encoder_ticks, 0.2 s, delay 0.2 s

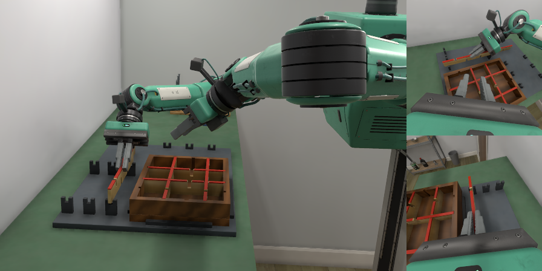R joints 60 21 -65 78 -85 58 -47, 668 49 89, 2 76 -65, 100 -4 -1, 6. L joints 104 53 -111 138 -139 53 74, 518 124 207, 63 -39 -67, -52 -86 1, 27. Torso joints 658. Base. Camera 476 1137 510, -1 -96 -29, -100 0 4
2733,2289,1309,2936,1076,2714,1513,6,3229,2652,780,3616,464,2656,2886,27,658,0,0,2048

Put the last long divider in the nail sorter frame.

2743,2341,1301,3083,1042,2706,1637,0,3229,2652,780,3616,464,2657,2886,27,658,0,0,2048
